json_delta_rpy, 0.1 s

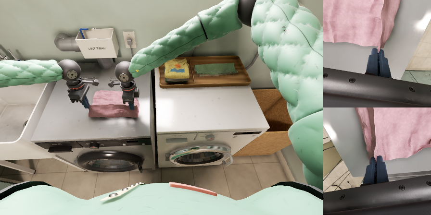R 576 157 66, -19 0 -98, 98 0 -19, 2. L 579 390 73, -18 -1 -98, -98 -1 18, 2. Base. Head 0 56. Camera 135 7 726, 55 0 -83, 0 -100 0

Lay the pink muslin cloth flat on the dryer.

{"right": {"position": {"x": 4.5, "y": -0.4, "z": -2.7}, "rotation": {"roll": 0.0, "pitch": 2.7, "yaw": 0.0}, "grip": 0.00}, "left": {"position": {"x": 5.5, "y": 0.5, "z": -3.5}, "rotation": {"roll": -0.1, "pitch": 2.3, "yaw": 0.0}, "grip": 0.00}}
